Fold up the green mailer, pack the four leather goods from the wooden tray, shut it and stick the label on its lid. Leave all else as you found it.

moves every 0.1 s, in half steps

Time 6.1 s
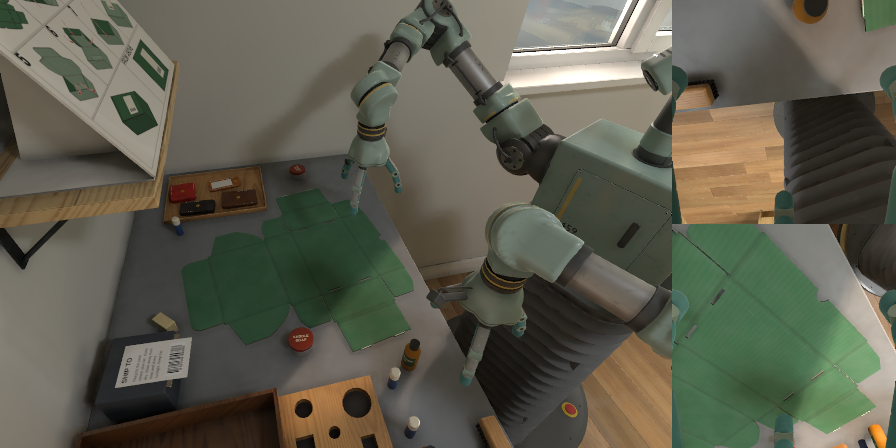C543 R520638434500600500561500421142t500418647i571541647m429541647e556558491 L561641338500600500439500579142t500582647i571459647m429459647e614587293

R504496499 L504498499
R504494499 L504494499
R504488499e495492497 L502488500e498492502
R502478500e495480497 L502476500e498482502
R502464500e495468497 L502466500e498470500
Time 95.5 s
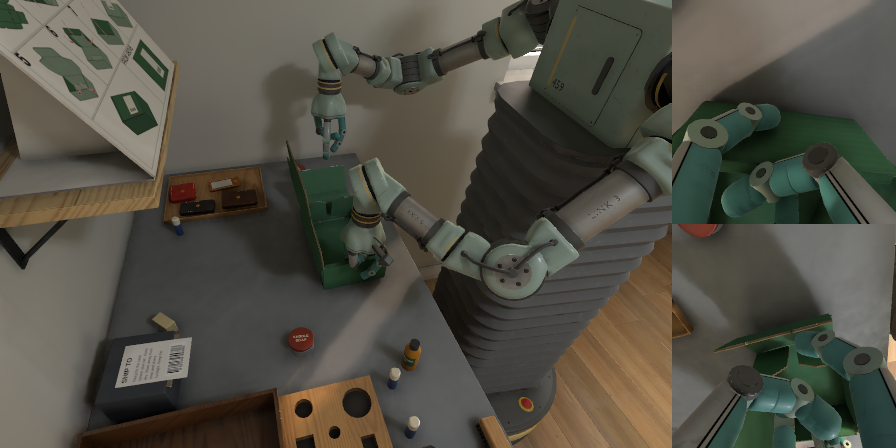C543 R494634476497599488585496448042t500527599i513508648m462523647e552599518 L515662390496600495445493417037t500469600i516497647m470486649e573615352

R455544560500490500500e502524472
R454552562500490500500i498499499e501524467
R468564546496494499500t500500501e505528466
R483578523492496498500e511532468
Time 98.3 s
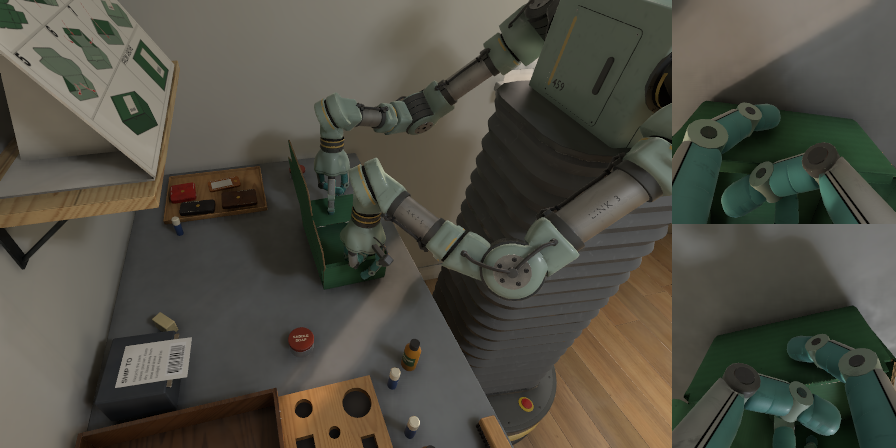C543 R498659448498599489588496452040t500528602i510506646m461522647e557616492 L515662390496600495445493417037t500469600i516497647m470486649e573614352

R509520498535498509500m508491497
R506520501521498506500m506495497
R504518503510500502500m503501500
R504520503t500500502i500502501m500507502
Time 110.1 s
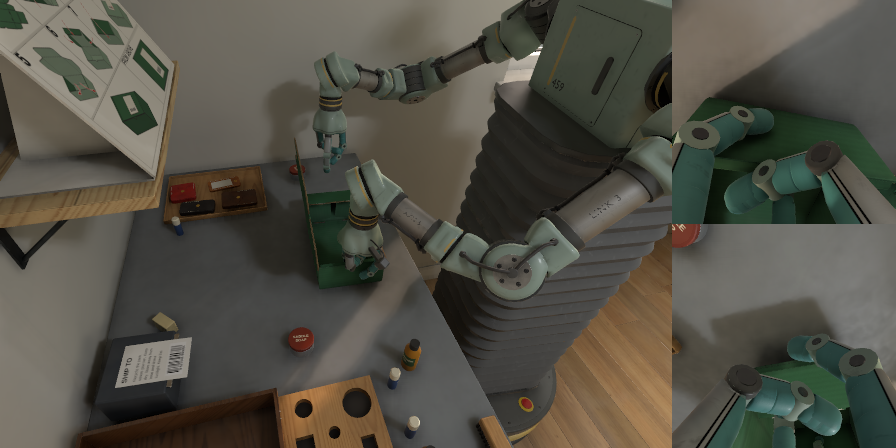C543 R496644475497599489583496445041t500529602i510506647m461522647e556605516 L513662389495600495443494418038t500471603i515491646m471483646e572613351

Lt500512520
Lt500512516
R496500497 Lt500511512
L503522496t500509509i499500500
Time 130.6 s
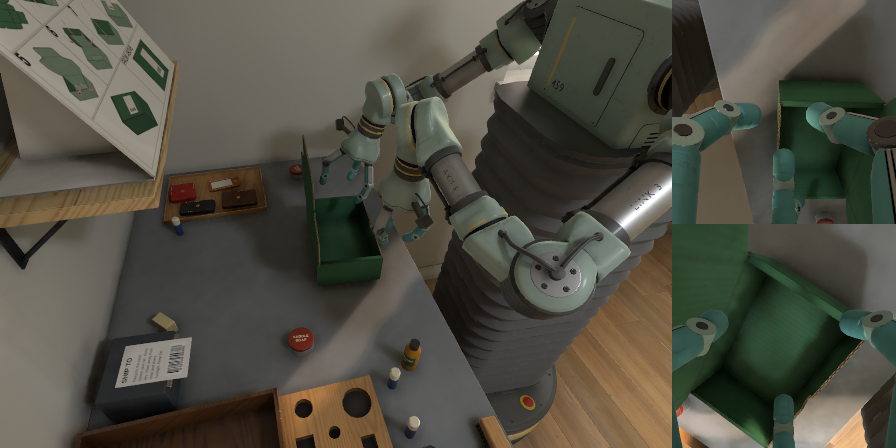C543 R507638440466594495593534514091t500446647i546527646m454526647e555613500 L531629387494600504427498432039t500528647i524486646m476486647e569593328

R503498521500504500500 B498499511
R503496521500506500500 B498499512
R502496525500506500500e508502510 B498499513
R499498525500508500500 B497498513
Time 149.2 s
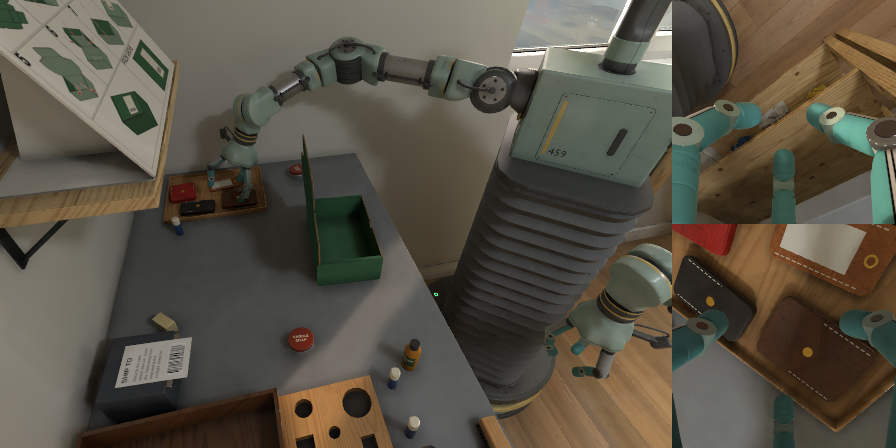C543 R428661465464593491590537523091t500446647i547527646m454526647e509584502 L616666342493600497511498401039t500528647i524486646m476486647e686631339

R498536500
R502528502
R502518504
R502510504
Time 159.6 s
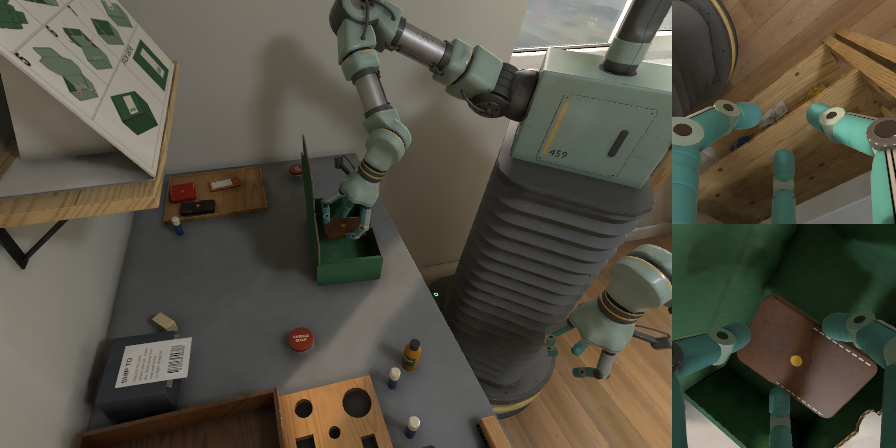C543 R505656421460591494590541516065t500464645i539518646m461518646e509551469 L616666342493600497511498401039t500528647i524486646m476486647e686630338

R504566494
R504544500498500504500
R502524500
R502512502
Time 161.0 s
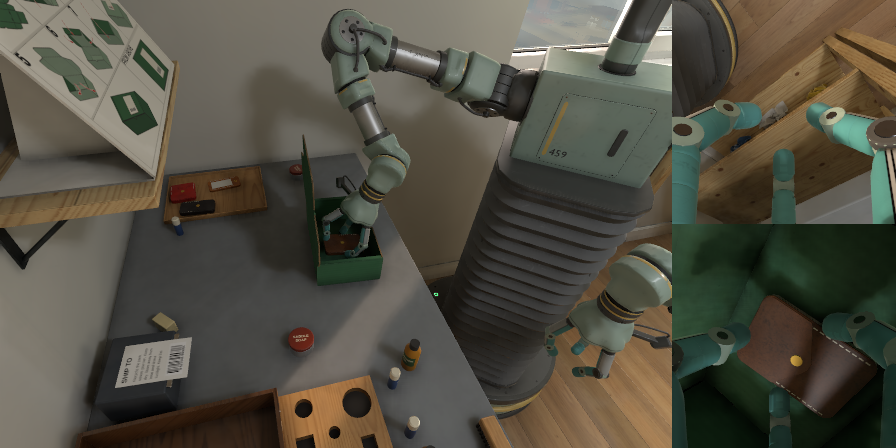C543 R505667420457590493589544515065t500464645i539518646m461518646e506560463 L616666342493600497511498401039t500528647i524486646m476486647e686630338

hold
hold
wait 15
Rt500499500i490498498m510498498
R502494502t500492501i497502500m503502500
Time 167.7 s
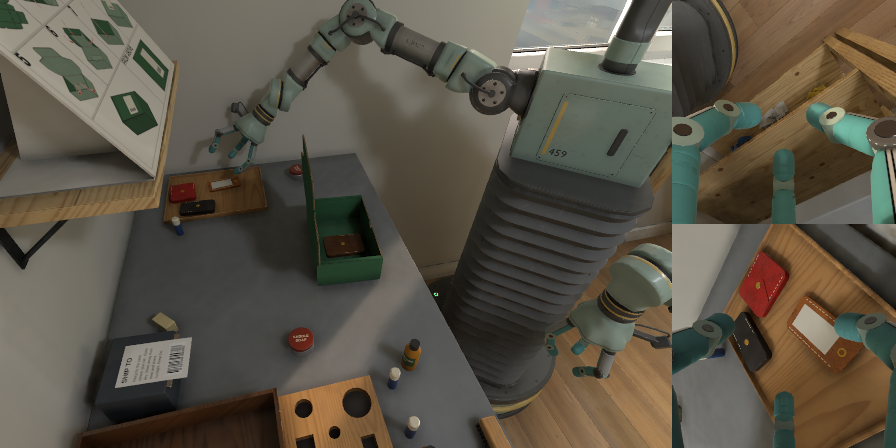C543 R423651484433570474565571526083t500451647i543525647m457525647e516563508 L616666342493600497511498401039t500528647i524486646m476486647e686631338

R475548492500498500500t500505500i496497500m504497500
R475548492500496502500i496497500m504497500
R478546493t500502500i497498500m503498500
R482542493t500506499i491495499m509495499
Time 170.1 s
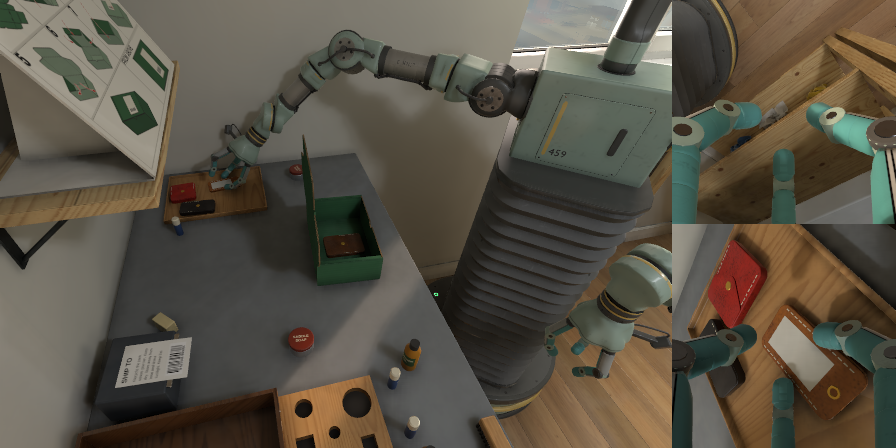C543 R417667483434570472564572527050t500467647i529516647m471516647e510580503 L616666342493600497511498401039t500528647i524486646m476486647e686631338

Rt500509497i489494496m511494496
Rt500513496i484492495m516492495
R506494502
R506486502t500504499
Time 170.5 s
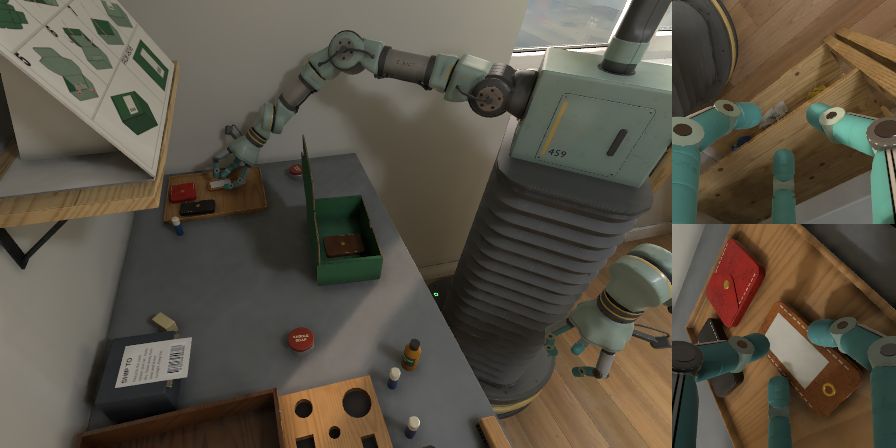C543 R417667483434570472564571527038t500480643i529511646m471511646e510580503 L616666342493600497511498401039t500528647i524486646m476486647e686631338

R506478502
R506460502
R504450502m515497495
R504456500t500499500i485497495
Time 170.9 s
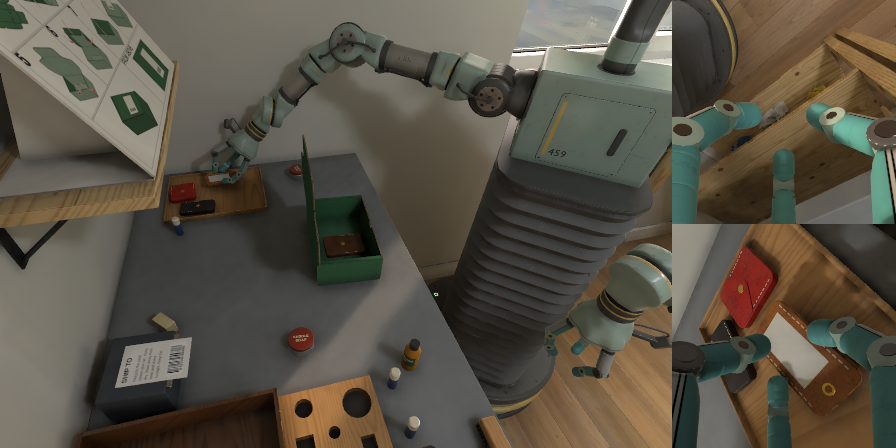C543 R417662483434570472564572527038t500480643i529511646m471510646e510575503 L616666342493600497511498401039t500528647i524486646m476486647e686631338

R506476500m514498495
Ri486498496
Ri485497495m515498495
Rm515497495
hold
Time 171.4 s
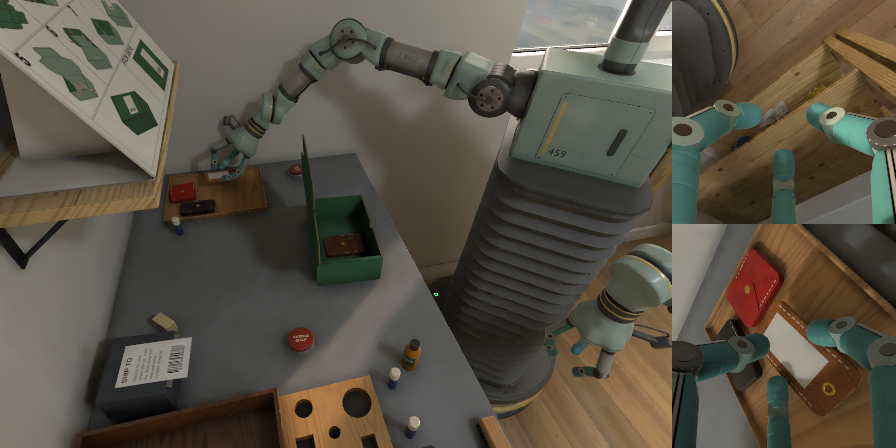C543 R417660483434570472564571527039t500479643i529511646m471510646e511573503 L616666342493600497511498401039t500528647i524486646m476486647e686631338

R504486502
R502448500
R502406498e504424470
R512382495e512398463
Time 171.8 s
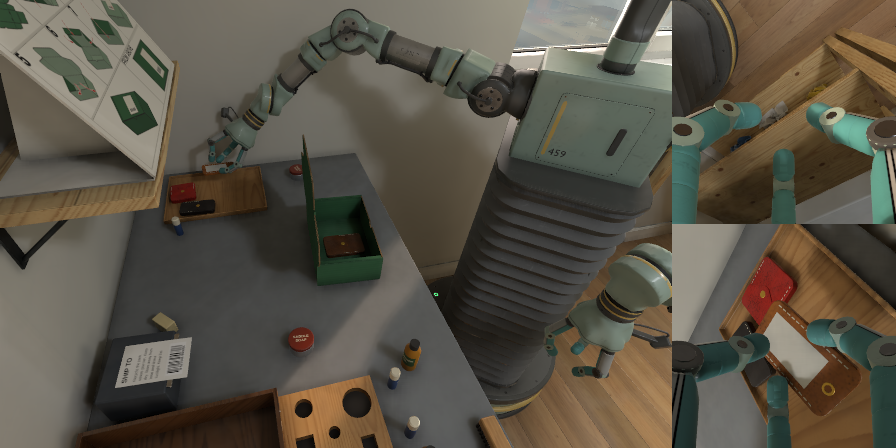C543 R416653483434570472564572527038t500479643i529511646m471510646e511568501 L616666342493600497511498401039t500528647i524486646m476486647e686631338

R529390490504502498500e520394465
R567428486508504493500
R603464481511506487500
R629490481515506483500
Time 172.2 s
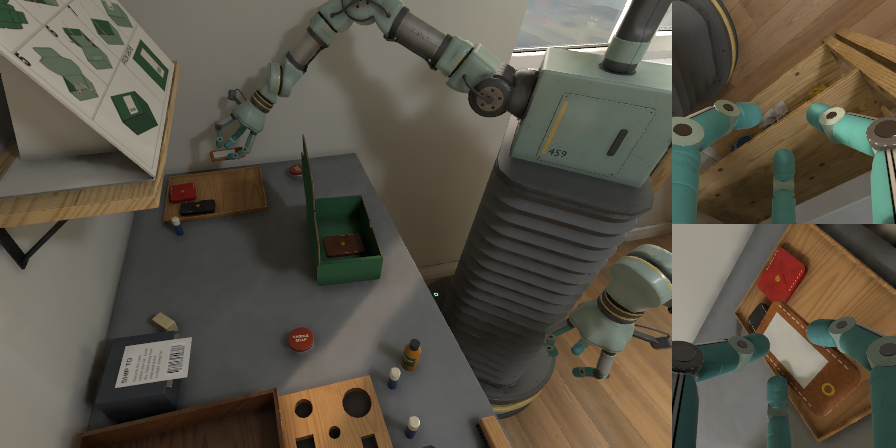C543 R425639480436573476567568529038t500479643i529511646m471510646e517550499 L616666342493600498511498401039t500528647i524486646m476486647e686631339

R639498481517508483500
R641500477519508483500
R641502477519508481500
R639502475519508481500e531448486
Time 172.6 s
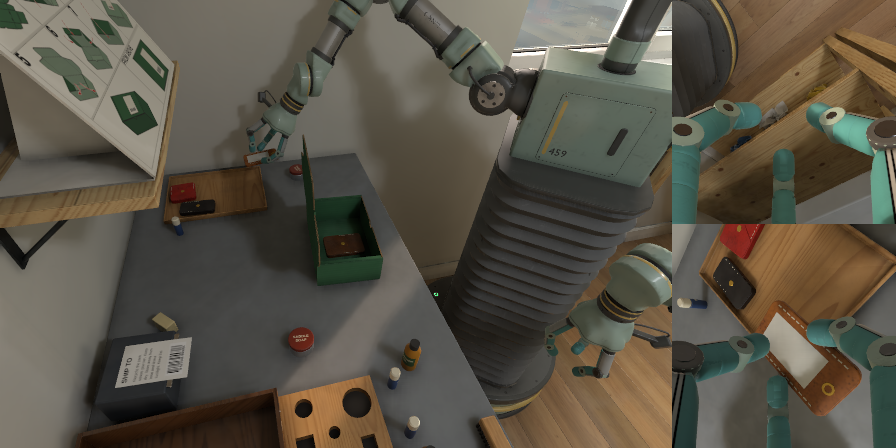C543 R452639476444582489576557532038t500479643i529511646m471510646e526538504 L616666342493600497511498401039t500528647i524486646m476486647e686631338

R639504475519510481500
R639504475519510481500
R639504477519508481500
R639502477519508481500e513460451
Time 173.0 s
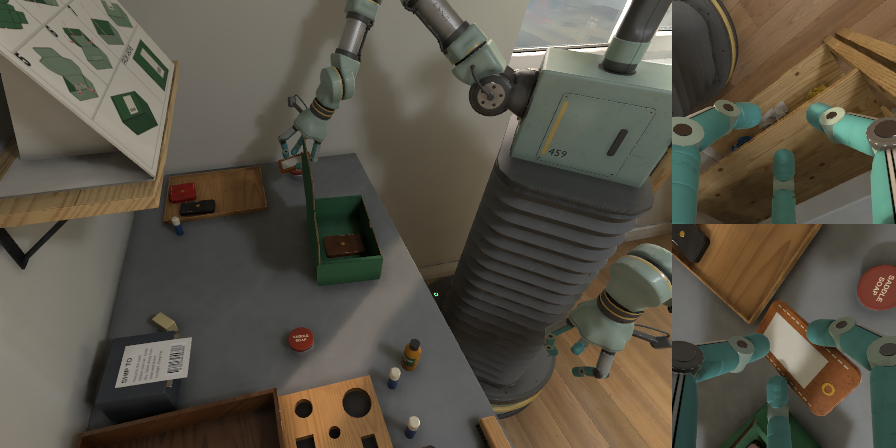C543 R476641472453588501583544534038t500479643i529511646m471510646e530530500 L616666342493600497511498401039t500528647i524486646m476486647e686630338

R637502475519508481500
R630502471515510483500
R620502460511510483500e494480440
R592502430499508490500e480504463
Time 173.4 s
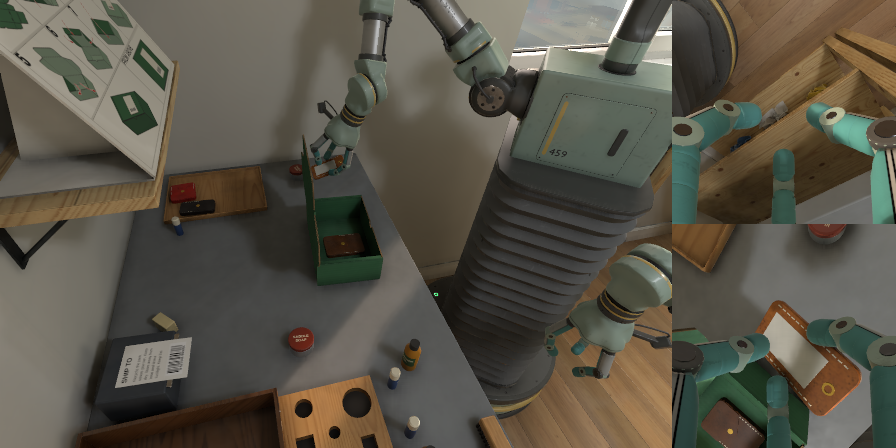C543 R498641466462592511589533532038t500479643i529511646m471510646e532524491 L616666342493600497511498401039t500528647i524486646m476486647e686630338

R563500398490508495500e468520466
R542498377482508497500
R531498370478508499500
R523506366478508499500
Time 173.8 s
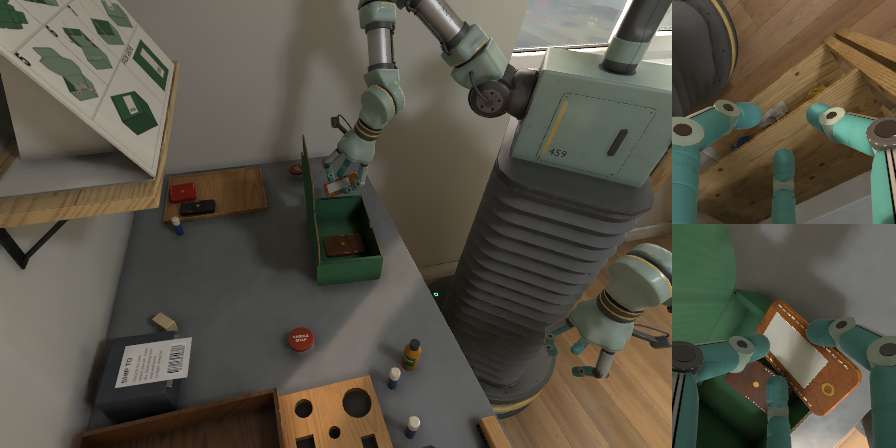C543 R504642449463593506590534526038t500479643i529511646m471510646e526527484 L616666342493600497511498401039t500528647i524486646m476486647e686630338

R515518367478508501500
R510530377478508505500
R505542395481506511500
R501560428483502523500
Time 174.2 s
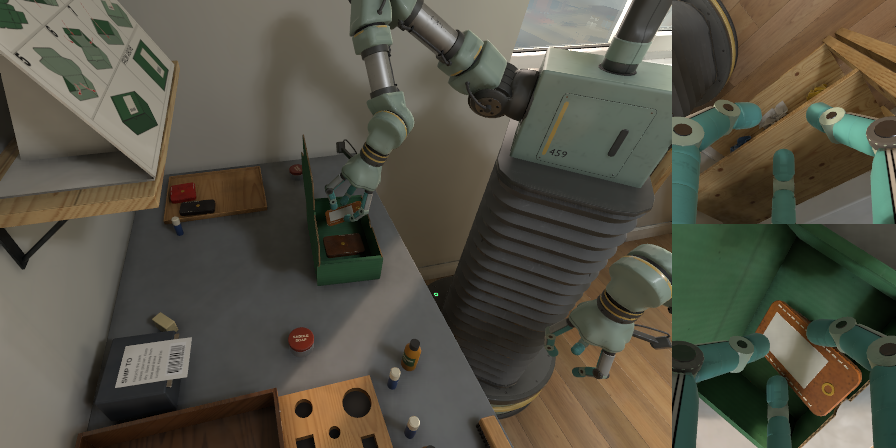C543 R506648425459591496590541516038t500479643i529511646m471510646e518535469 L616666342493600497511498401039t500528647i524486646m476486647e686630338

R499572458488500535500
R501572478489500539500
R503562486490498535500
R503548490
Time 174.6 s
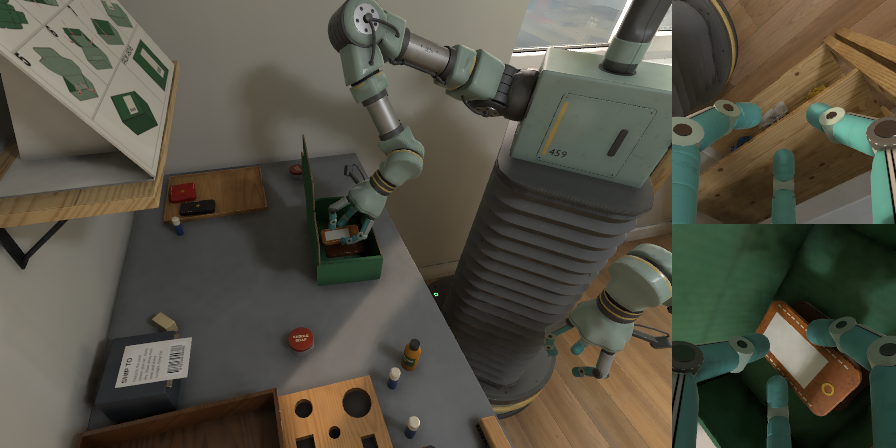C543 R505659420441581491579559514038t500479643i529511646m471510646e511551452 L616666342493600497511498401039t500528647i524486646m476486647e686630338

R504536498497498510500e486554465
R504522500
R502512504
R502504502
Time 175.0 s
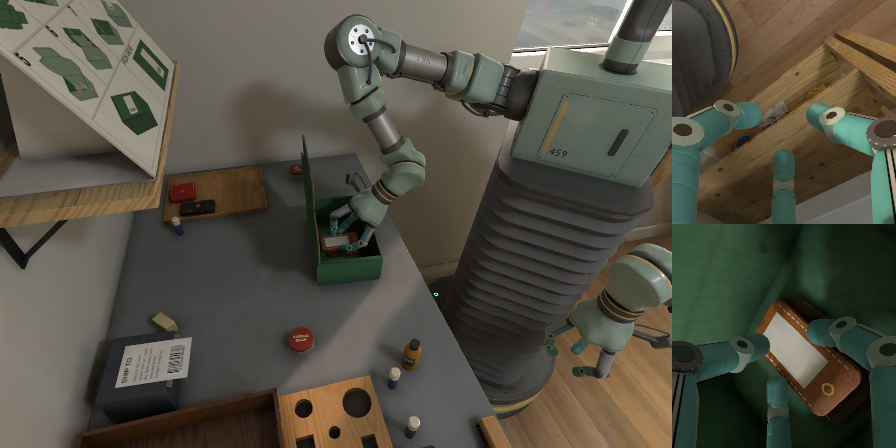C543 R505664420439579490578561514038t500479643i529511646m471510646e509559447 L616666342493600497511498401039t500528647i524486646m476486647e686630338

hold
hold
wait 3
R500498502
hold
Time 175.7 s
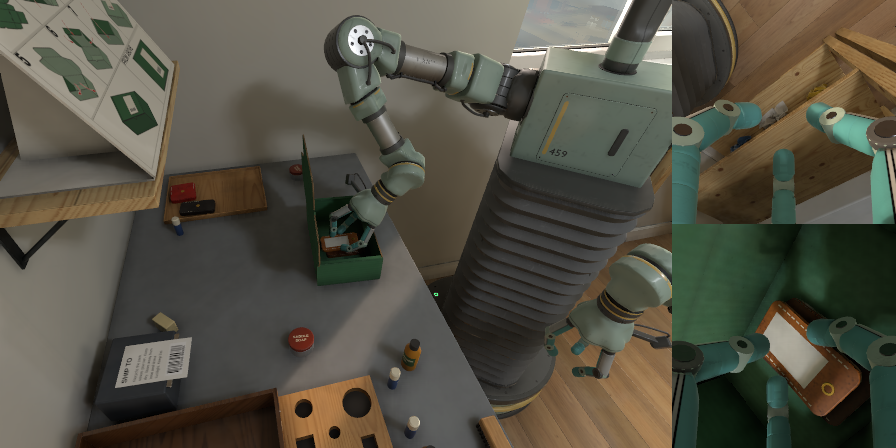C543 R505664420440579490578561514038t500479643i529511646m471510646e508559447 L616666342493600497511498401039t500528647i524486646m476486647e686630339

hold
hold
Ri486496495m514496495
R502494502t500495501i491499497m509499497
Rt500485503i502505500m498505500
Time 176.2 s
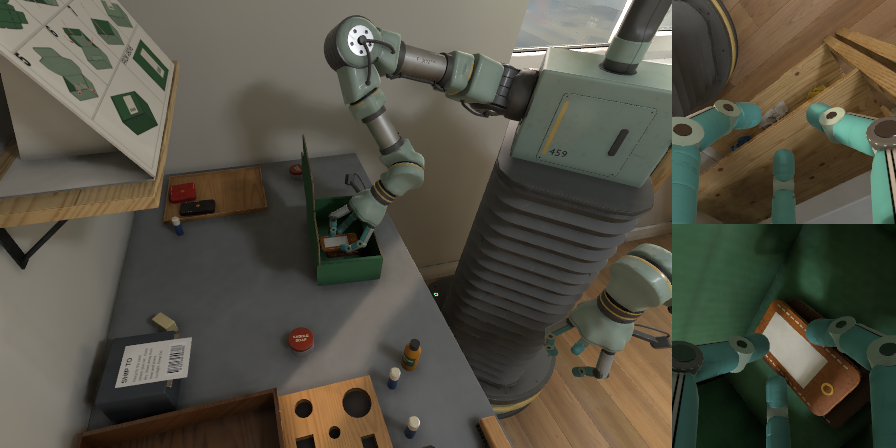C543 R505664420440579490578561514039t500478643i529510646m471509646e508559448 L616666342493600497511498401039t500528647i524486646m476486647e686630339

R502492502t500479503i509509501m492512501
R504492502t500483502i510510501m490510501
R504488500i507508501m492508501
R506478502i502504500m497503500
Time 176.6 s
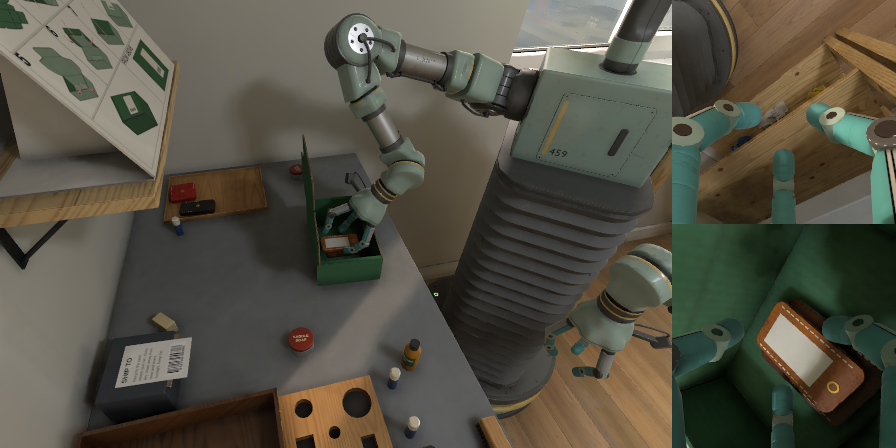C543 R505663420440579490578561514068t500458646i537520647m463520647e509558448 L616666342493600497511498401039t500528647i524486646m476486647e686630339

R506466502500502498500
R505446510503502484500
R503428516506502470500
R503414520507500457500
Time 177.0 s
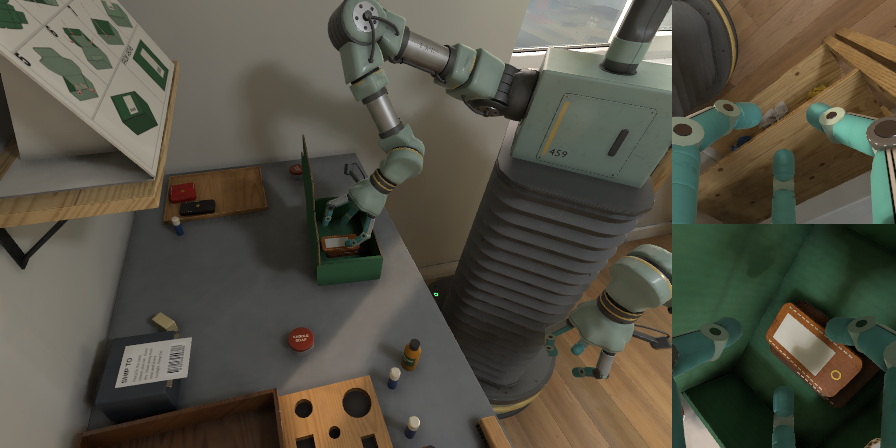C543 R505656421446584492582555514070t500457646i537522647m463521647e511549456 L616666342493600498511498401039t500528647i524486646m476486647e686630338

R503418544507500453500
R499430574505500456500e560414624
R495446607503500460500e561434628
R490454623504500466500e564448620
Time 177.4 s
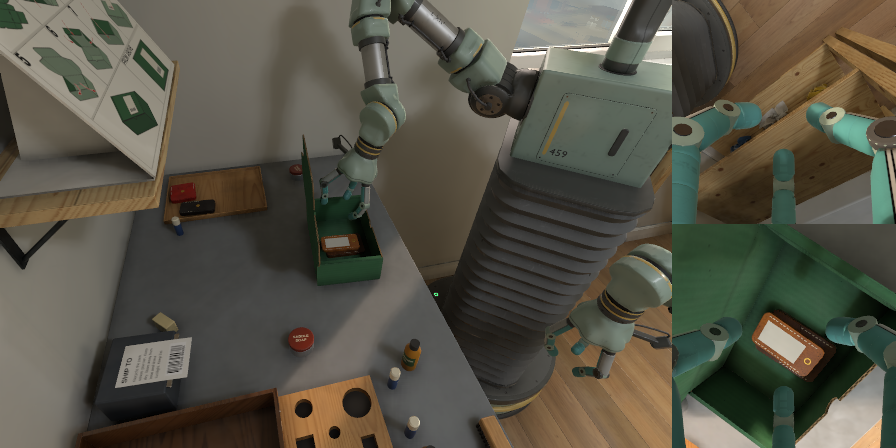C543 R506645432470595496594530515070t500457646i537522647m463521647e521532478 L616666342493600498511498401039t500528647i524486646m476486647e686630338

R485452629504502470500e567454608
R479444630506502474500e569468608
R474436628504502476500e567484610
R474432626505500478500
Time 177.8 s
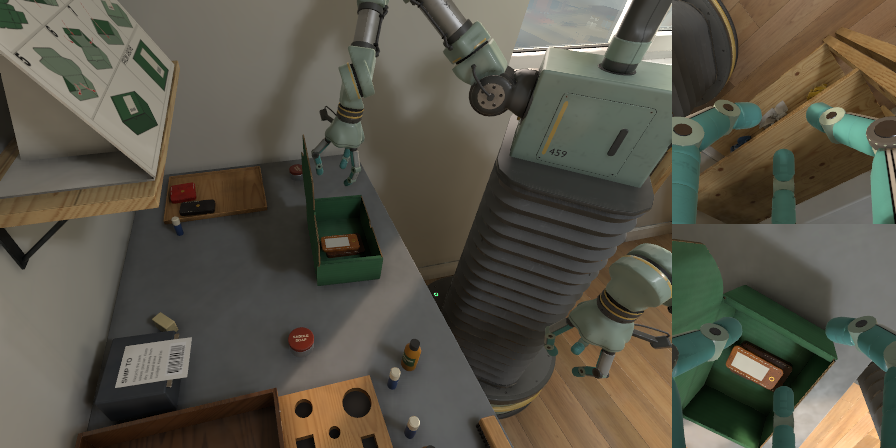C543 R503637452485599498598516514070t500457646i537522647m463521647e533526499 L616666342493600498511498401039t500528647i524486646m476486647e686631338

R474432626504500476500
R476434624504498476500e544528593
R458446597503500486500e524530567
R434462559502500502500
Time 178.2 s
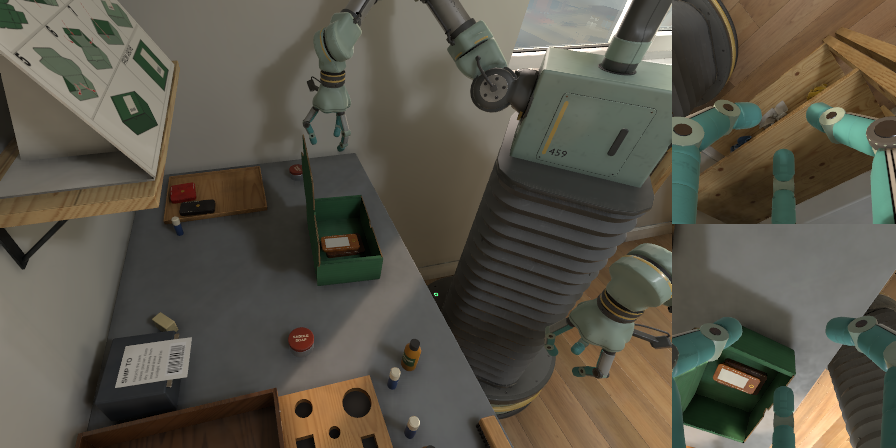C543 R497625475499600499599501514070t500457646i537522647m463521647e543530516 L616666342493600497511498401039t500528647i524486646m476486647e686631338

R405478516501500520500
R385488486500500534500
R376496468497500540500
R371498462495500542500
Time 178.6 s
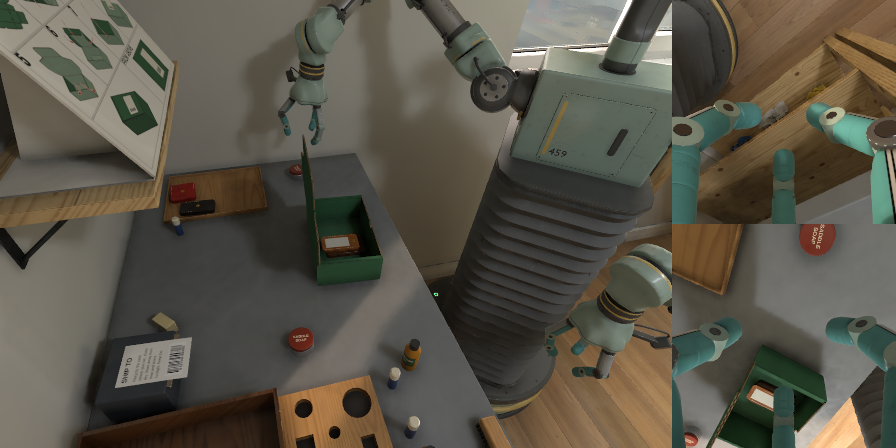C543 R478623475484599498598516514070t500457646i537522647m463521647e538534516 L616666342493600498511498401039t500528647i524486646m476486647e686631339

R369498463495502544500e448532471
R369498463493502545500e448534467
R369498463493502545500
R371500460493500545500
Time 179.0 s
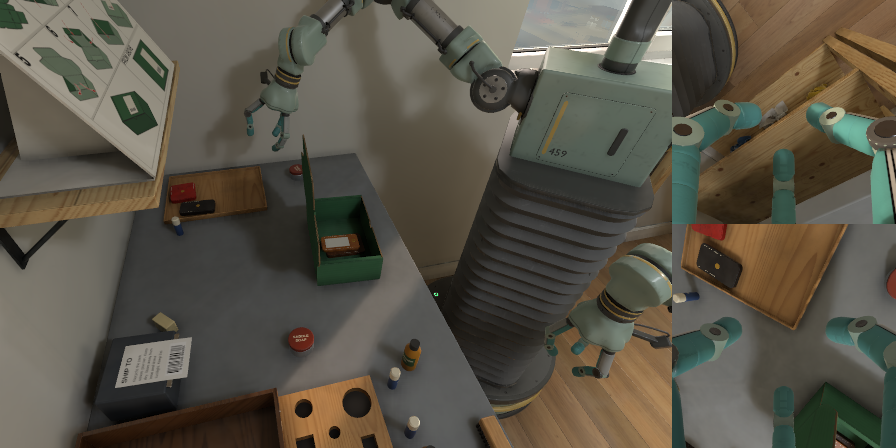C543 R457623469463593496592537512070t500457646i537522647m463521647e529540511 L616666342493600497511498401039t500528647i524486646m476486647e686631339

R369498461495500546500
R369498459495500546500
R369500461495500544500
R371504460493500545500
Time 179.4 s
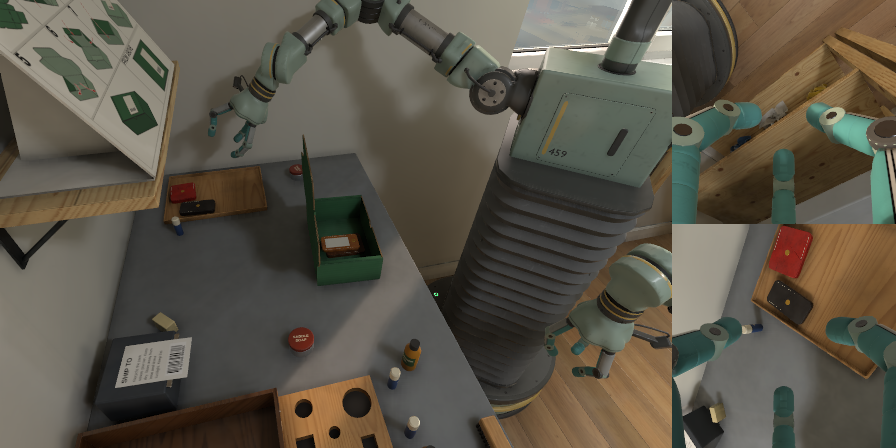C543 R433623462441580493580560511070t500457646i537522647m463521647e519550506 L616666342493600497511498401039t500528647i524486646m476486647e686631338

R379528464495500540500
R391558465494500534500
R412576472496500526500
R429574483497502522500
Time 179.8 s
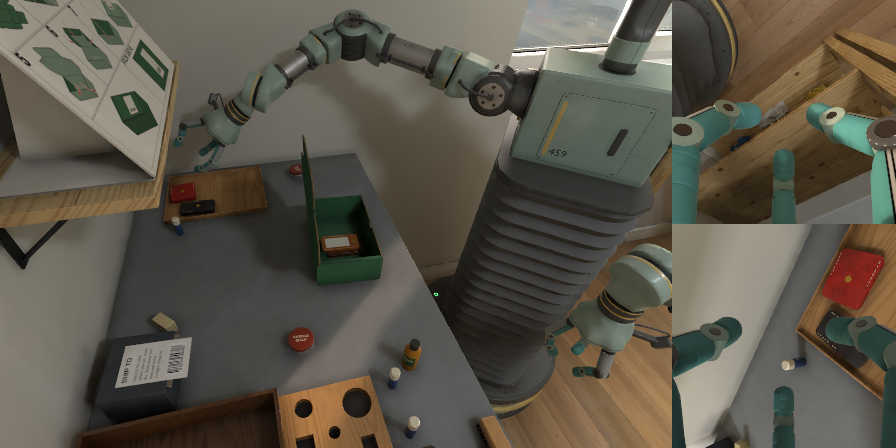C543 R410631455424564490564576508070t500457646i537522647m463521647e510573501 L616666342493600497511498401039t500528647i524486646m476486647e686631338

R455552493
R480528501
hold
hold
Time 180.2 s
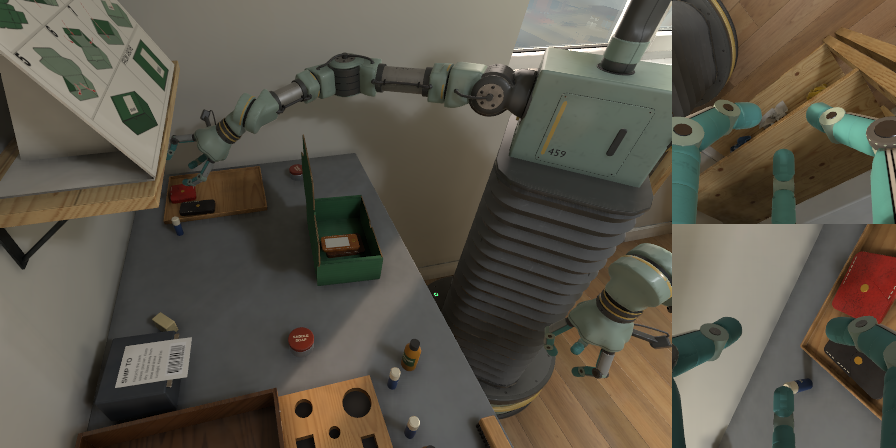C543 R403638454420560491559580507070t500457646i537522647m463521647e508593499 L616666342493600497511498401039t500528647i524486646m476486647e686630338

hold
hold
hold
hold
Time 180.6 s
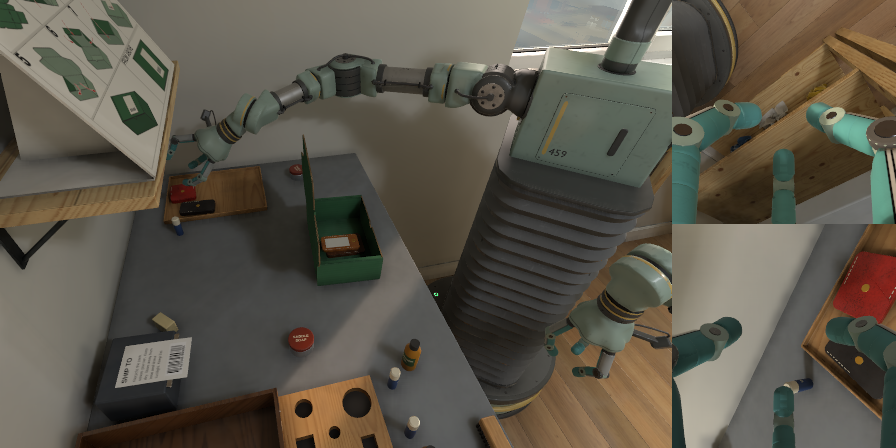C543 R403638454420560491559580507070t500457646i537522647m463521647e508593499 L616666342493600497511498401039t500528647i524486646m476486647e686631338

hold
R508494503
hold
hold
